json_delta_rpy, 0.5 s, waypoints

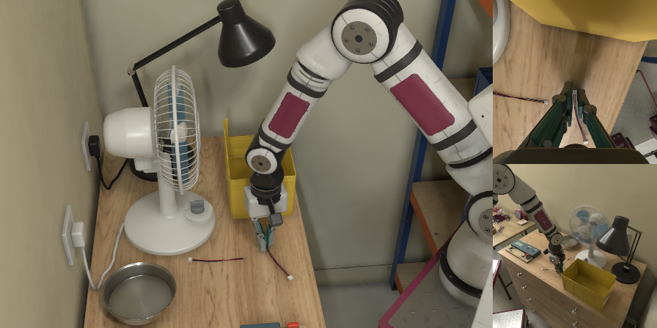R 732 123 27, 1 -1 -100, -58 -82 0, 7. Camera 80 949 1105, 50 -59 -63, -77 -64 -1

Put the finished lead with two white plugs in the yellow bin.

{"arm": {"position": {"x": 26.1, "y": -67.2, "z": 131.3}, "rotation": {"roll": 2.1, "pitch": -13.2, "yaw": -3.9}, "grip": 0.00}}
